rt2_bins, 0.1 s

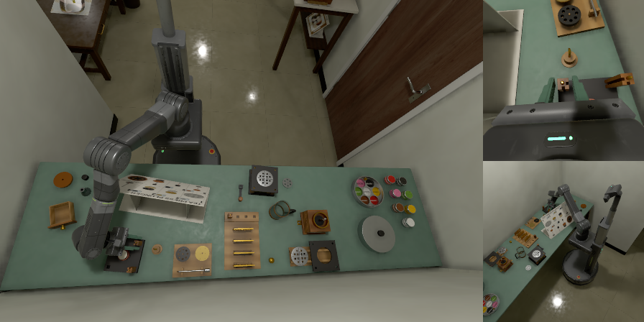R 648 -151 869, 9 62 -78, 99 -14 0, 34. Base. Camera 700 159 2003, -37 15 -92, 5 99 14

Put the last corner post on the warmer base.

0 128 128 130 128 128 128 177 128 128 128
